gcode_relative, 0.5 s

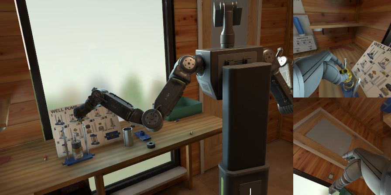R 399 -432 461, 75 65 12, 66 -74 -16, 81, tips 13 -10 103, 18 89 104, 3 90 105, -11 90 102, -24 88 86. L 228 757 269, 63 15 -76, 24 -97 1, 6, tips 13 -26 104, 13 -52 105, 6 -38 53, -9 -34 48, -18 -34 44. Base. Camera -973 601 656, 95 -17 -26, -20 -98 -8

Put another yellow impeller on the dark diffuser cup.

T1 G91 G1 X0.1 Y0.6 Z0.2
T2 G91 G1 X-0.1 Y20.9 Z-24.4 A0.2 B0.0 C1.8 S0.0
